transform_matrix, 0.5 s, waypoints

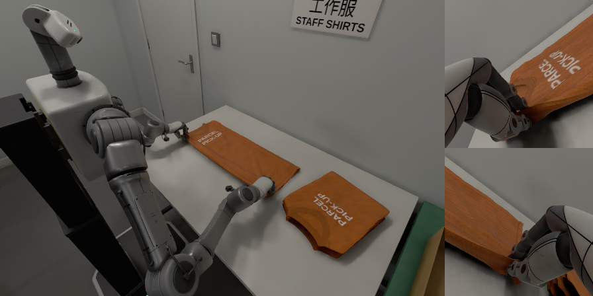R 517 -447 31, 45 0 -89, 89 0 45, 0, tips 17 41 135, 24 55 136, 9 56 137, -11 54 132. L 519 146 30, 42 0 -91, -91 0 -42, 0, tips 17 -39 135, 26 -55 136, 4 -56 136, -11 -54 132. Base. Camera -52 -774 792, 53 57 -63, 72 -70 -2
right matrix: -0.001 0.894 0.449 0.517 1.000 0.000 0.001 -0.447 0.001 0.449 -0.894 0.031; gripper: 0.000; thumb: 0.017 0.041 0.135; index: 0.024 0.055 0.136; middle: 0.009 0.056 0.137; ring: -0.011 0.054 0.132
left matrix: -0.001 -0.906 0.423 0.519 -1.000 0.003 0.003 0.146 -0.004 -0.423 -0.906 0.030; gripper: 0.000; thumb: 0.017 -0.039 0.135; index: 0.026 -0.055 0.136; middle: 0.004 -0.056 0.136; ring: -0.011 -0.054 0.132
base: 0.000 0.000 0.000

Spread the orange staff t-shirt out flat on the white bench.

right matrix: 0.000 0.915 0.403 0.515 1.000 -0.001 0.002 -0.448 0.002 0.403 -0.915 0.031; gripper: 0.035; thumb: 0.014 0.026 0.134; index: 0.024 0.077 0.135; middle: 0.006 0.075 0.135; ring: -0.011 0.075 0.132
left matrix: -0.001 -0.922 0.388 0.517 -1.000 0.000 -0.001 0.146 0.001 -0.388 -0.922 0.031; gripper: 0.035; thumb: 0.014 -0.026 0.134; index: 0.025 -0.076 0.136; middle: 0.007 -0.076 0.135; ring: -0.011 -0.075 0.132
